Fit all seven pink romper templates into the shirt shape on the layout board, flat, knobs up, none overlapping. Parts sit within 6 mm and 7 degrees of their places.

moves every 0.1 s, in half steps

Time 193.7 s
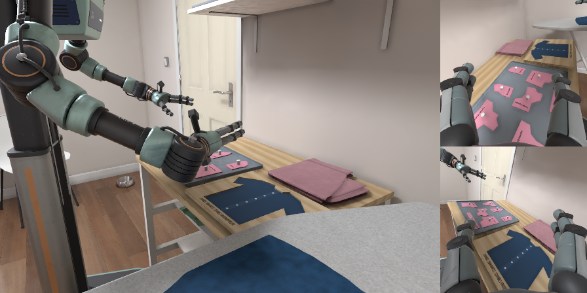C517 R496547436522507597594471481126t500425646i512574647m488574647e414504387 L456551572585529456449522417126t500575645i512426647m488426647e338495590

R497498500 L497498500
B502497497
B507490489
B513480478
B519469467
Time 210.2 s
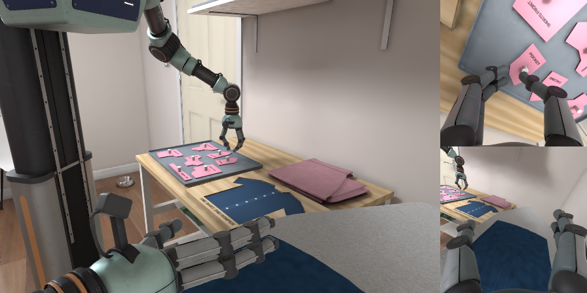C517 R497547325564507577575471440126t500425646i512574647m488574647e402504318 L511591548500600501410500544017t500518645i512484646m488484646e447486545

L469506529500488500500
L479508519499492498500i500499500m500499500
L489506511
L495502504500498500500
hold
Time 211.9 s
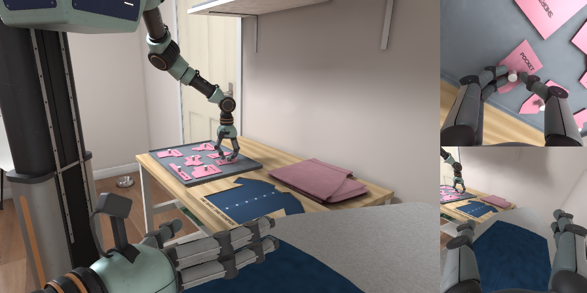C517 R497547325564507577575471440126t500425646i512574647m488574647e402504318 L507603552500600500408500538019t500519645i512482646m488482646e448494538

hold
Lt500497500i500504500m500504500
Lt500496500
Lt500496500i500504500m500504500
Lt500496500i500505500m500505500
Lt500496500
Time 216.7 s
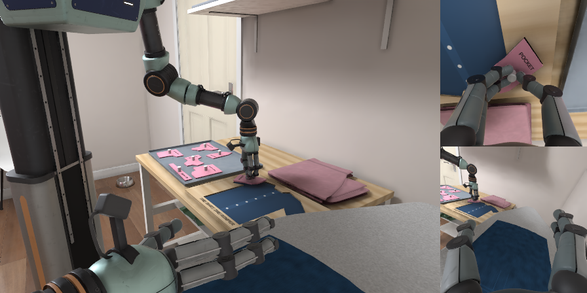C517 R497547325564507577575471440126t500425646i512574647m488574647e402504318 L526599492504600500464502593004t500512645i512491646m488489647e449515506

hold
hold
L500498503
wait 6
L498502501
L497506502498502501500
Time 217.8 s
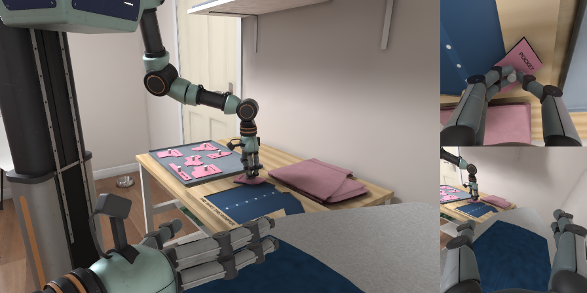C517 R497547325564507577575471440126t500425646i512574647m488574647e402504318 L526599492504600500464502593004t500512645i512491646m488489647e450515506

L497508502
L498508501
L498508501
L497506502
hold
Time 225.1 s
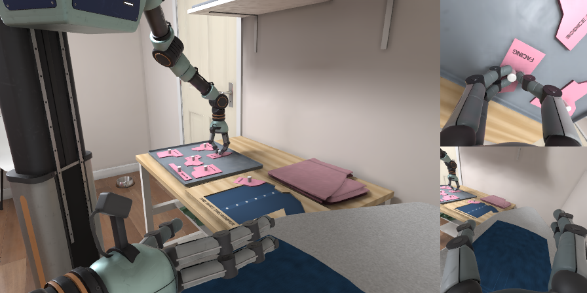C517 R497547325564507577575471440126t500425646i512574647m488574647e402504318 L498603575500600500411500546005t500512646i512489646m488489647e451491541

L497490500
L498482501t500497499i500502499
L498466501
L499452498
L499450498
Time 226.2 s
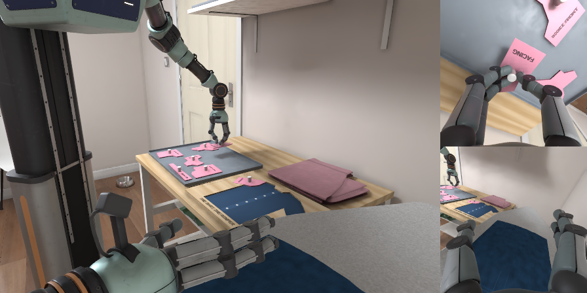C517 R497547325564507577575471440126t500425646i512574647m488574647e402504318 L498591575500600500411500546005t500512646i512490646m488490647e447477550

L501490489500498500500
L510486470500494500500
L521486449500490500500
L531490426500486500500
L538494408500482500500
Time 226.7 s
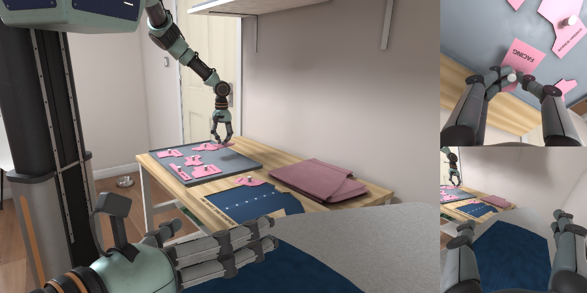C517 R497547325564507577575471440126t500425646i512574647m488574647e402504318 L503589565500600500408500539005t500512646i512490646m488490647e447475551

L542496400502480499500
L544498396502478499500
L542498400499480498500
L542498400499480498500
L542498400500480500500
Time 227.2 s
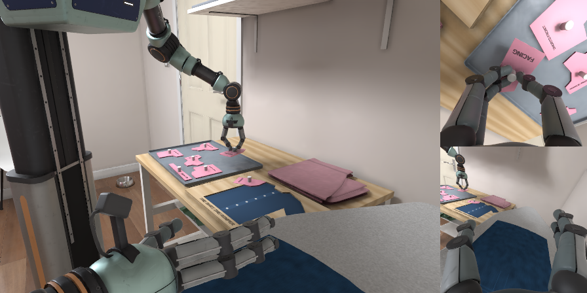C517 R497547325564507577575471440126t500425646i512574647m488574647e402504318 L515589537500600501402500521005t500512646i512490646m488490647e447488543

L543498399500480500500
L544498396500480500500
L542500397500480500500
L541498398499480498500
L542498397500480497500
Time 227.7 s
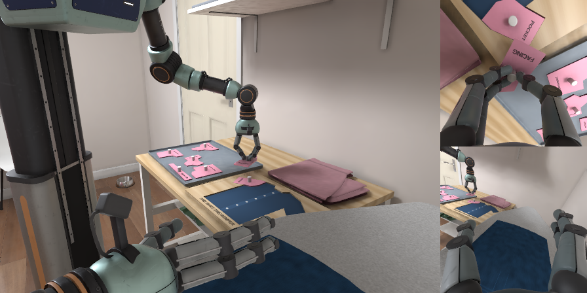C517 R498547325564507577575471440126t500425646i512574647m488574647e402504318 L527589510500600501400500503005t500512646i512490646m488490647e452506523

L543498399502480499500
L542500397500480500500
L542498400500480500500
L543498399500480500500
L542498400500480497500
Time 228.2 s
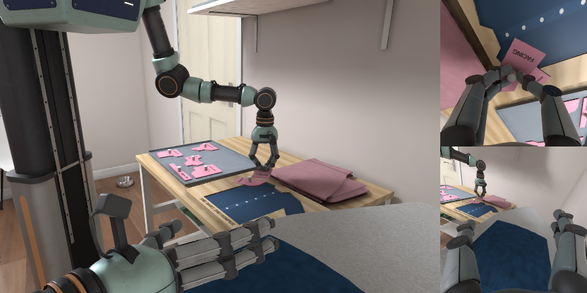C517 R497547325564507577575471440126t500425646i512574647m488574647e402504318 L538589483500600502401500484005t500512646i512490646m488490647e462516497

L542498397500480497500
L542498397500480500500
L543498402500480500500
L538502411500480497500
L535504420500484497500
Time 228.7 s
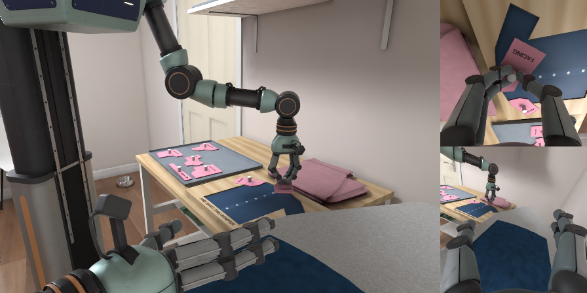C517 R497547325564507577575471440126t500425646i512574647m488574647e402504318 L550589456501600502406502466005t500512646i512490646m488490647e474514474

L525516441499488498500
L515528463499492498500
L505538484
L500536497
L498526504
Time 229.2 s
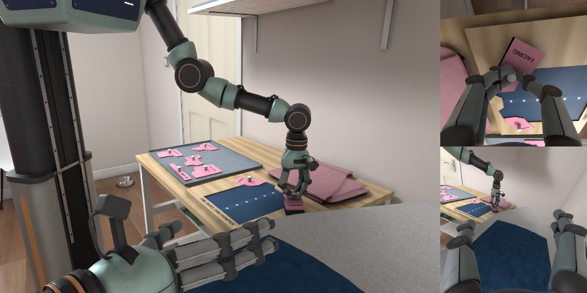C517 R497547325564507577575471440126t500425646i512574647m488574647e402504318 L554597446501600502408502460005t500512646i512490646m488490647e482509466

L500512503
L500504503
hold
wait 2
L497498502
hold
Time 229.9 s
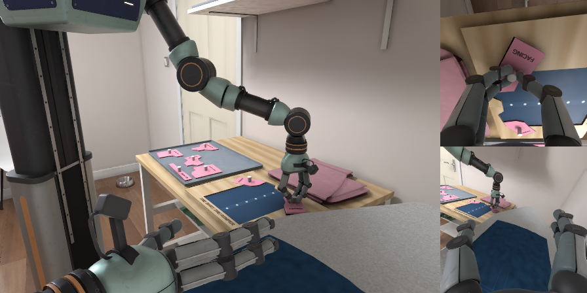C517 R497547325564507577575471440126t500425646i512574647m488574647e402504318 L554599446501600502408502460005t500512646i512490646m488490647e483509466

hold
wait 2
Lt500496498m500503499
hold
L498498504
hold
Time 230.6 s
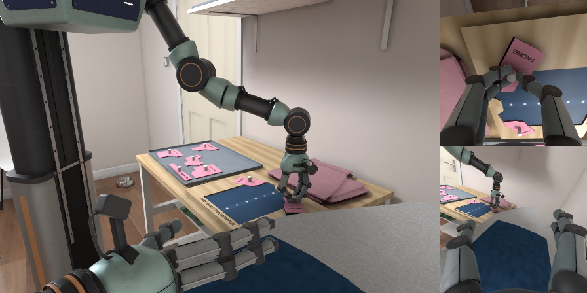C517 R497547325564507577575471440126t500425646i512574647m488574647e402504318 L554599446501600502408502460004t500511645i512490646m488490647e483509466

hold
hold
L500500503502500499500
L500502503503500498500
L501502502503500498500
hold
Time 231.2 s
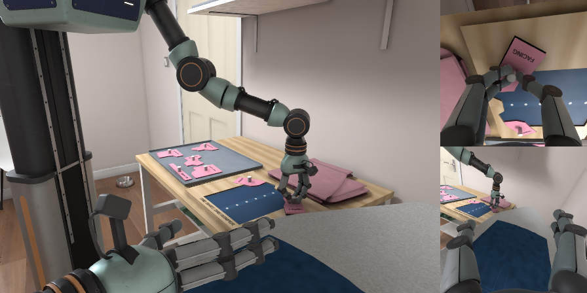C517 R497547325564507577575471440126t500425646i512574647m488574647e402504318 L555600447503600504408504460004t500511645i512490646m488490647e483509466

L498502501
L498506501
L500506500
L501504502
L498504501
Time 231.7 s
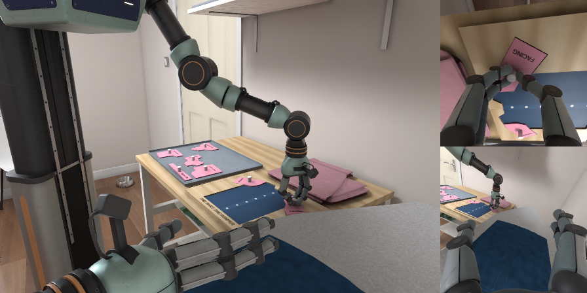C517 R497547325564507577575471440126t500425646i512574647m488574647e402504318 L555601446503600504408504460004t500511645i512490646m488490647e485508465

L498502501t500497499m500502499
L498500501t500499500i500501500m500501500
L497502502t500501500i500499500m500499500
Lt500502500i500497500m500498500
Lt500504500i500496500m500496500
Lt500505500i500495500m500495500
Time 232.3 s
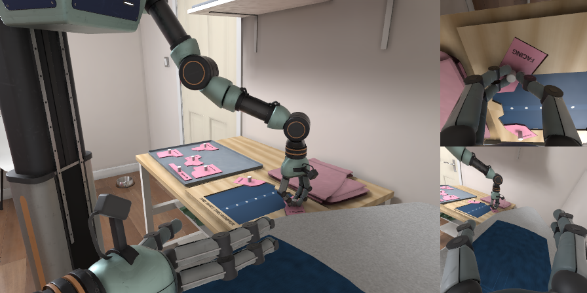C517 R497547325564507577575471440126t500425646i512574647m488574647e402504318 L555602446503600504408504460008t500513645i512487646m488487647e485508465

Lt500507500i500494500m500494499
Lt500507501i500496501m500496500
L498496501t500506501
L500490503t500505500m500499500
L498478501t500502500
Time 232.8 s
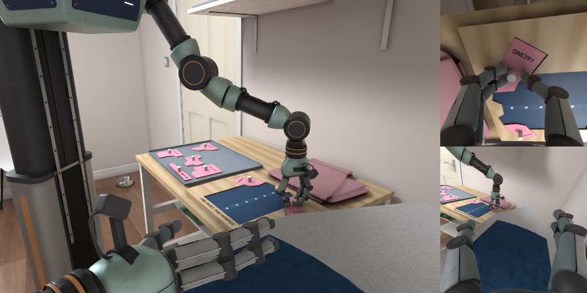C517 R497547325564507577575471440126t500425646i512574647m488574647e402504318 L555601446503600504408504460022t500521646i512482647m488482647e485508465

L498460501t500498500
L498446501
L498446501
L498456501
L497476502
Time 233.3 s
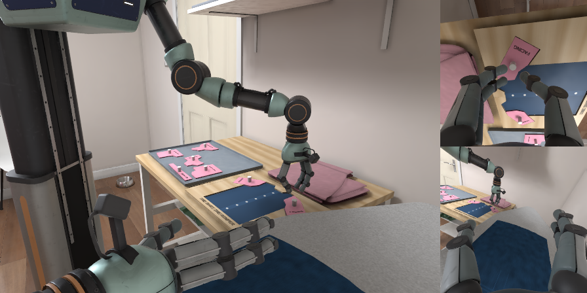C517 R497547325564507577575471440126t500425646i512574647m488574647e402504318 L555590446503600504409504460020t500519645i512482647m488482646e479511466

L500490503
hold
hold
hold
B499500500
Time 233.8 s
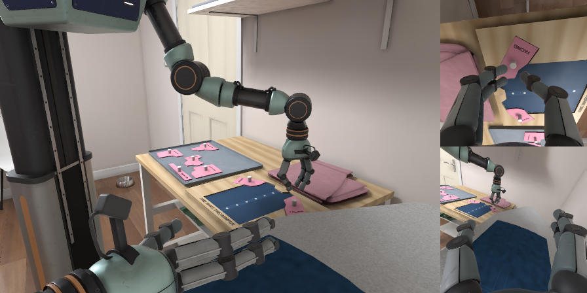C517 R497547325564507577575471440126t500425646i512574647m488574647e402504318 L555589446503600504408504460020t500519645i512482647m488482646e479511466

B491496500
B478489500
B465482500
L486490498500502497500 B458479500
B458480499
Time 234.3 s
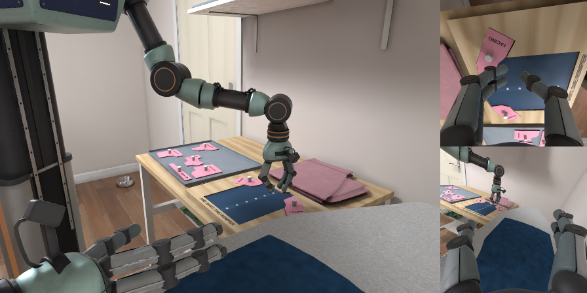C517 R480547321564507577575471440126t500425646i512574647m488574647e387503315 L538588443503600504408505461020t500519645i512482647m488482646e464512464

B466484499
B480490500
hold
hold
hold
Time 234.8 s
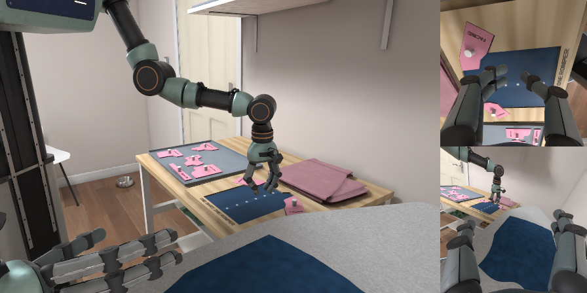C517 R474547320564507577575471440126t500425646i512574647m488574647e378504313 L531589441503600504408504461020t500519645i512482647m488482646e455511461

hold
hold
hold
hold
hold
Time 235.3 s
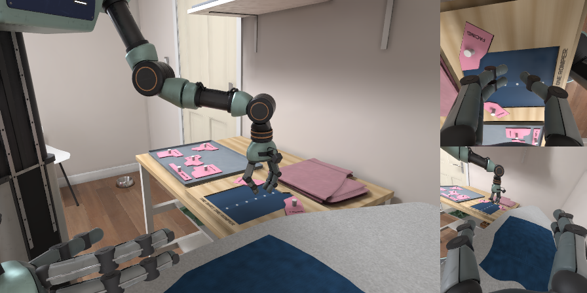C517 R472547319564507577575471440126t500425646i512574647m488574647e377503313 L530588441503600504408505461020t500519645i512482647m488482646e454511461

hold
hold
R497498502 L494496505499500498500
L486492511499498496500
L472492526497496490500
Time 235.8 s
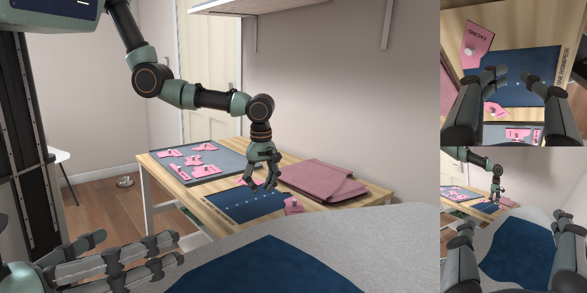C517 R473547319564507577575471440126t500425646i512574647m488574647e378504313 L529588442505600504409506460020t500519645i512482647m488482646e452512462

L460492543494494482500
L443498564492490476500
L431500578493486470500
L425500583493486470500
L425498583496486475500
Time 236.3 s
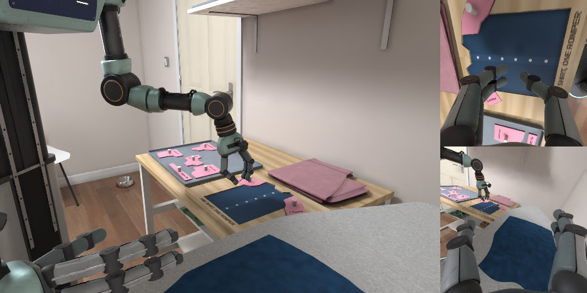C517 R473547320564507577575471440126t500425646i512574647m488574647e378504313 L513587461528596499417524450020t500519645i512482647m488482646e423519479

L423498584499486483500
L425500583501484489500
L428500583502484496500
L429500582503484500500
L426500584505484504500
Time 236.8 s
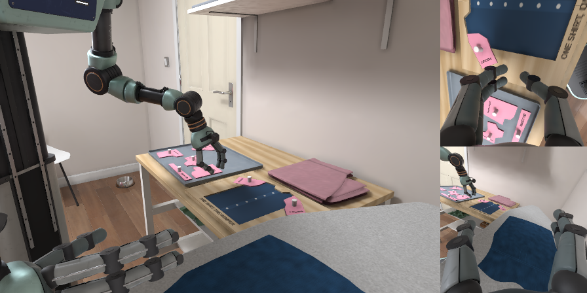C517 R473547320564507577575471440126t500425646i512574647m488574647e378504313 L494587483534594506427530439020t500519645i512482647m488482646e402513501

L425500583505484504500
L425500583505484506500
L428500580504484512500
L429498582500484520500
L430498583497484525500
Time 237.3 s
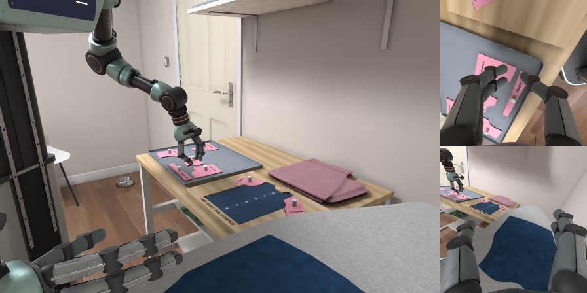C517 R473547320564507577575471440126t500425646i512574647m488574647e378504313 L473587505521597512433524429020t500519645i512482647m488482646e396497524

L432502582491486527500
L435508580485486527500
L444516568484488522500
L456524554485490517500
L473520531490494510500
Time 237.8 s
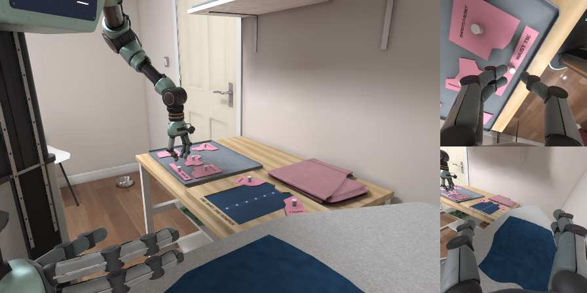C517 R473547320564507577575471440126t500425646i512574647m488574647e378504313 L459592523501600501439502421020t500519645i512482647m488482646e405478543

L485512514
L494506505498500501500
hold
hold
hold
hold
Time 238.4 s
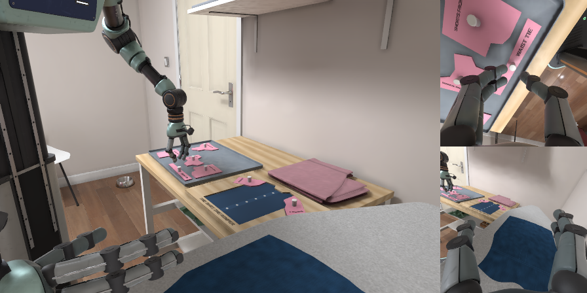C517 R473547320564507577575471440126t500425646i512574647m488574647e378504313 L458593523500600500439500421020t500519645i512482647m488482646e405478543

hold
L499498498
hold
L499500498
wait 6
L498510501
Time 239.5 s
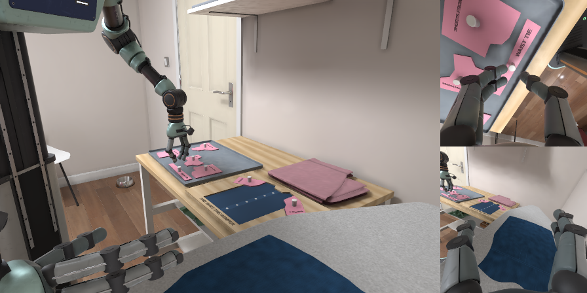C517 R473547320564507577575471440126t500425646i512574647m488574647e378504313 L458593523500600500439500421020t500519645i512482647m488482646e405478543

L500522503500498500500
L500534503
L498538501
L498534501
L500526500
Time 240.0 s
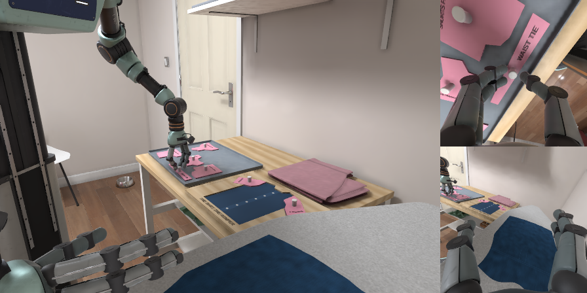C517 R473547320564507577575471440126t500425646i512574647m488574647e378504313 L458602524500600500440500420020t500519645i512482647m488482646e402487536

L499514498
hold
hold
Lt500496500i500505500m500504500
Lt500495500i500506500m500505500
Lt500495500i500506499
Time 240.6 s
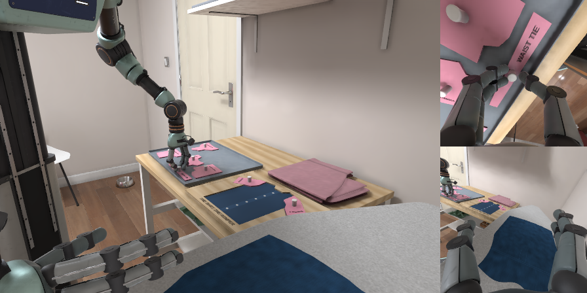C517 R473547320564507577575471440126t500425646i512574647m488574647e378504313 L458603523500600500440500420014t500516645i512485647m488484647e402489534

Lt500495500i500506499m500505500
Lt500495500i500506500m500505500
Lt500497500m500505500
Lt500498499i500501499m500501499
Lt500496498i500501498m500502498
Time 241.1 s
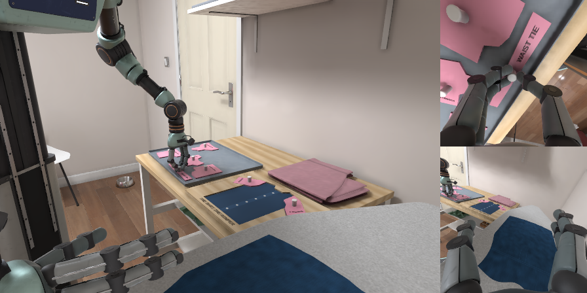C517 R473547320564507577575471440126t500425646i512574647m488574647e378504313 L458603523500600500440500420006t500513646i512491647m488488647e402489534

hold
L498492501t500495498i500503499m500504499
L500484500t500496499
L500468500
L500454500
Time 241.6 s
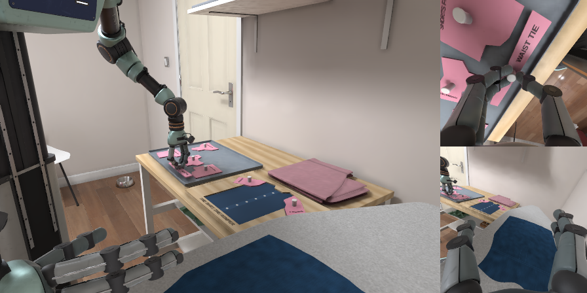C517 R473547320564507577575471440126t500425646i512574647m488574647e378504313 L458600523500600500440500420005t500511645i512490646m488488647e402486537

L498450501
L498456501
L499474498
hold
hold
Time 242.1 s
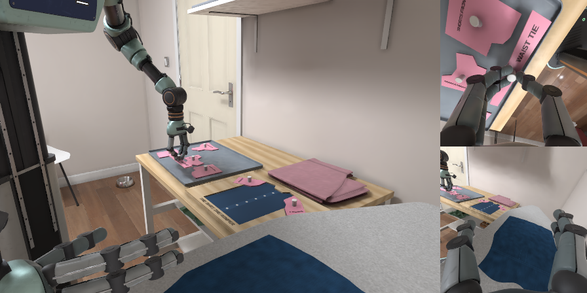C517 R473547320564507577575471440126t500425646i512574647m488574647e378504313 L458591523500600500440500420005t500512646i512491646m488488647e406476545

hold
L500494497500504500500
L502490493500510500500
L511488481500524500500
L519488468500538500500
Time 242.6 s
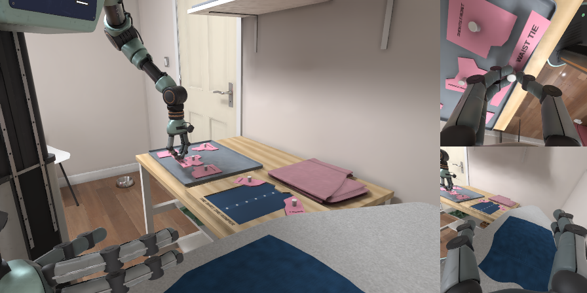C517 R473547320564507577575471440126t500425646i512574647m488574647e378504313 L459590521500600500433500426005t500512646i512491646m488488647e407476545

L526492452500554500500
L534494439499568498500
L536498435499576498500
L537498434502578499500
L539498432502578499500
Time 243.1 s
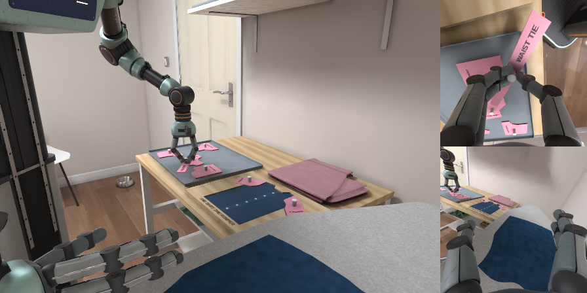C517 R473547320564507577575471440126t500425646i512574647m488574647e378504313 L468589506500600500403500477005t500512646i512491646m488488647e404491534

L537498434499580498500
L536500435499580498500
L537500434502578499500
L537498434502578499500
L537498434502578499500
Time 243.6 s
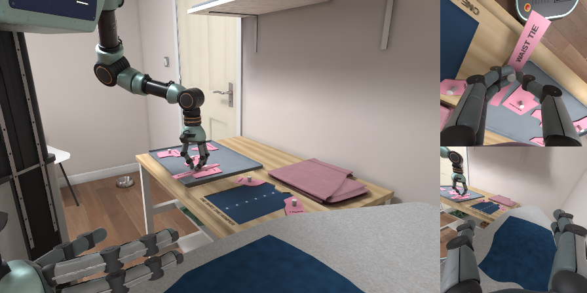C517 R473547320564507577575471440126t500425646i512574647m488574647e378504313 L478589488501600500412501548005t500511646i512491646m488488647e406508514

L537500436500578497500
L536498435499580498500
L536498435500578500500
L537498434502578499500
L539498435500580497500
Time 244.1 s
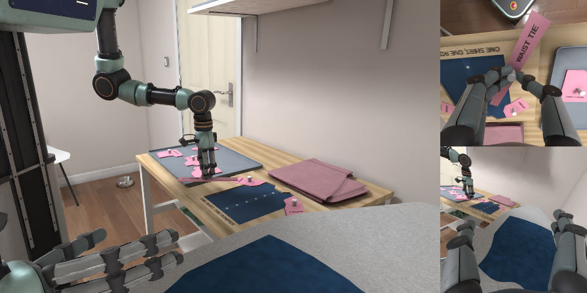C517 R473547320564507577575471440126t500425646i512574647m488574647e378504313 L488589470501600499466501594005t500511646i512491646m488488647e412517492

L537498436500580497500
L536500435502578499500
L534500436502578499500
L533500442500574497500
L530504447500566497500
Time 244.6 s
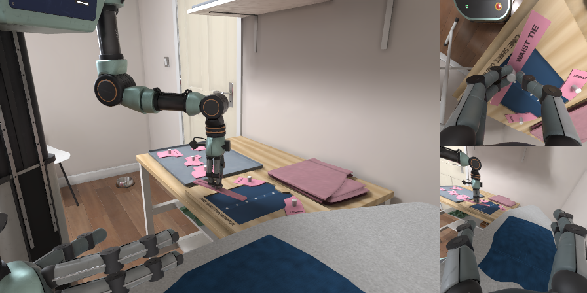C517 R473547320564507577575471440126t500425646i512574647m488574647e378504313 L498589453502600499536501593005t500511646i512491646m488488647e421520474

L521516461500548497500
L513528477502530499500
L506536491500514500500
L502536499499504498500
L500526503
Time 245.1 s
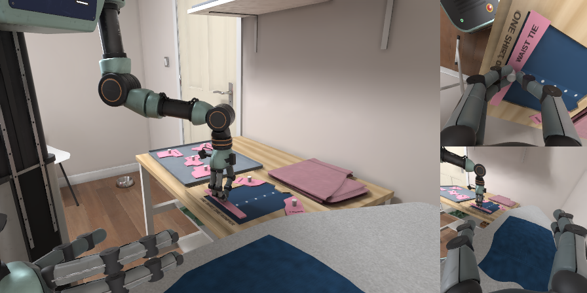C517 R473547319564507577575471440126t500425646i512574647m488574647e378504313 L502597446502600499559500581005t500511646i512491646m488488647e426519468

L500514503
L498504501500500500500
hold
L498498501
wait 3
L498498504
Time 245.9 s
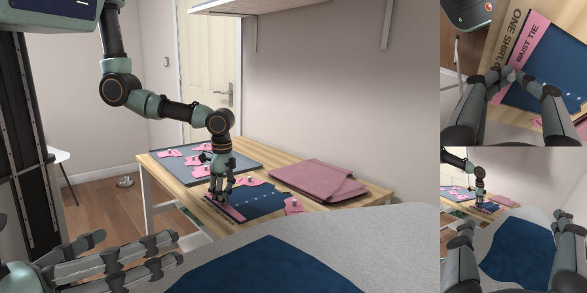C517 R473547320564507577575471440126t500425646i512574647m488574647e378504313 L502599446503600499559499581005t500511646i512491646m488488647e427519468

hold
hold
Li500502500m500505499
hold
hold
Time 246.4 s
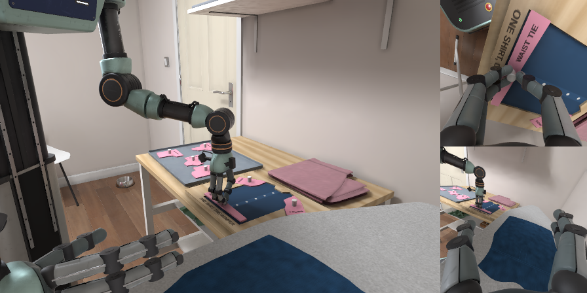C517 R473547320564507577575471440126t500425646i512574647m488574647e378504313 L502599447503600499559499581005t500511646i512491647m488488647e427519468

hold
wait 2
L497500502498502501500
L497502502497504502500
L497502502496502501500
L498502501496502501500
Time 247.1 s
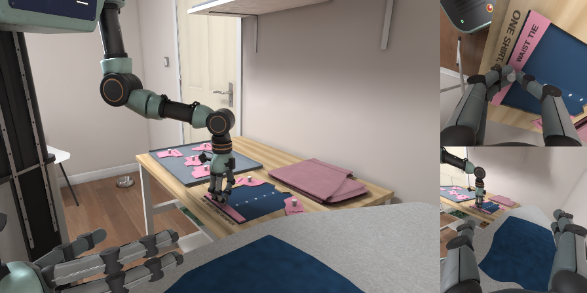C517 R473547320564507577575471440126t500425646i512574647m488574647e378504313 L502599447502600497560502580005t500512646i512491647m488489647e427519469

L498504501
L498506501500500500500
L498506501
L497506500
hold
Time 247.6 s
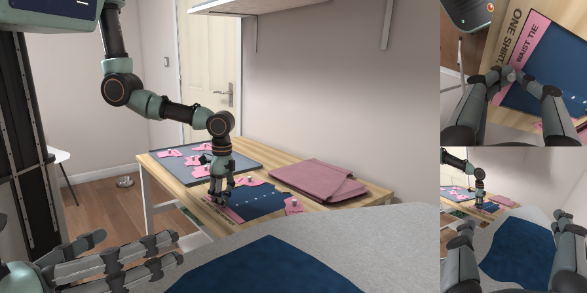C517 R473547320564507577575471440126t500425646i512574647m488574647e378504313 L501601446501600496560502580005t500512646i512491647m488489647e427519469

L497502502t500497499m500504498
L498502504t500499500i500501500m500501500
Lt500501500i500499500m500499500
Lt500502500i500497500m500497500
L498500501t500504500i500496500m500496500
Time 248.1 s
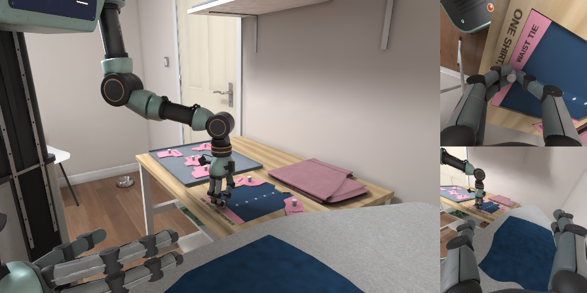C517 R473547320564507577575471440126t500425646i512574647m488574647e378504313 L501602446501600496560502580008t500513646i512489647m488487647e427519469

Lt500505500i500495500m500495500
Lt500505500i500493500m500495500
hold
hold
hold
